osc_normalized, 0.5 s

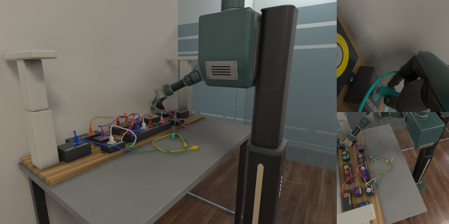R 709 -398 80, 4 -74 -68, 99 -4 10, 4, tips 12 33 125, 16 59 127, 6 45 64, -10 43 57, -22 42 51. Base. Camera -239 706 402, 61 -76 -23, -78 -62 -1

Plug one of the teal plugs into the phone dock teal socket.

[0.008, -0.014, -0.007, -0.001, -0.003, 0.021, 1.00, 0.006, 0.039, -0.019, 0.009, -0.038, -0.023, 0.000, 0.000, 0.000, 0.000, 0.000, 0.000, 0.000, 0.000, 0.000, 0.000, 0.000, 0.000]
